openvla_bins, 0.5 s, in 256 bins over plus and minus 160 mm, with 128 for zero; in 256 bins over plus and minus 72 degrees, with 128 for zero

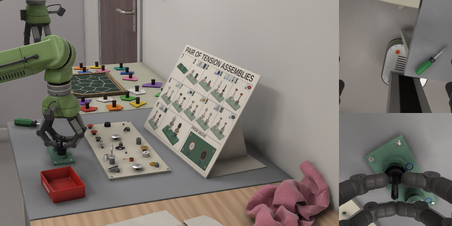R -276 86 1445, 0 92 39, -99 -6 15, 12, tips 18 -14 131, 18 14 131, -18 6 130, -18 -6 130. L -407 -189 1721, -2 95 32, 48 29 -83, 126, tips 18 74 147, 18 -74 147, -18 -74 147, -18 74 147. Base. Camera 587, 2 -95 -32

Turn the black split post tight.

136 130 124 126 191 150 0 128 128 128 128 128 128 128 128 128 128 128 128 128 128 128 128 128 128 255 128 128 128 128 128 128 128 128 128 128 128 128 128 128 128
